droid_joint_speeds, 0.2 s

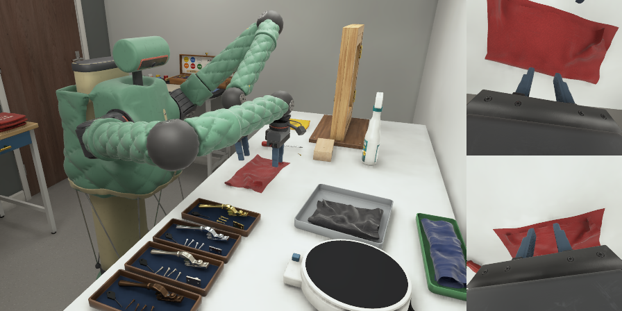R joints 106 28 -94 113 -76 88 -95, 640 30 61, 1 0 -100, 0 -100 0, 36. L joints 138 28 -121 137 105 -61 96, 507 31 59, 21 0 -98, 0 -100 0, 39. Torso joints 457. Base. Camera 1003 -1059 558, -41 83 -39, 90 45 0

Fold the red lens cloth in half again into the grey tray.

[-0.05, 0.00, -0.03, 0.02, -0.07, -0.04, 0.01, 0.67, -0.06, -0.03, -0.04, 0.02, -0.11, 0.04, 0.07, 0.64, 0.000, 0.000, 0.000, 0.00]
